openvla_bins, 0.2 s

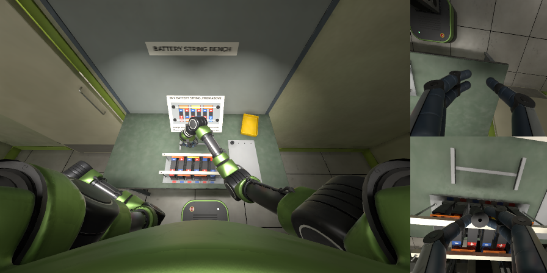R -99 55 886, 3 49 87, 98 -18 7, 21, tips 0 -19 144, 12 18 146, -12 19 146. L -586 261 752, 1 50 87, -100 3 -1, 26, tips 0 22 145, 12 -21 147, -12 -21 147. Base. Head 0 60. Camera 1834, 0 -50 -87

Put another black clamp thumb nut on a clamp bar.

82 135 113 127 108 92 11 128 128 128 128 128 128 128 128 128 128 128 128 128 128 128 52 128 128 128 128 128 128 128 128 128 128 128 128 128 128
